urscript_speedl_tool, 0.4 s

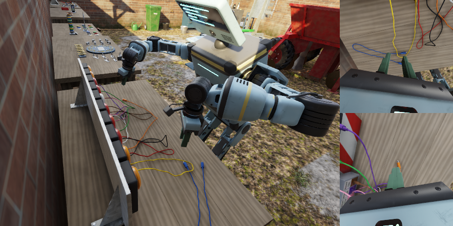R -257 545 1093, -27 95 15, 48 0 88, 0. L 92 459 495, -9 100 -1, -5 0 100, 32. Base. Camera 686, 5 57 82, 100 -9 0

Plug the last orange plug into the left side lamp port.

speedl(in_tool([-0.027, 0.002, 0.154, 0.01, 0.21, -0.03]), a=5) # right
rq_move(255) # right
speedl(in_tool([0.000, 0.000, 0.000, 0.00, 0.00, 0.00]), a=5) # left
rq_move(181) # left
set_base([0.000, 0.000, 0.000])
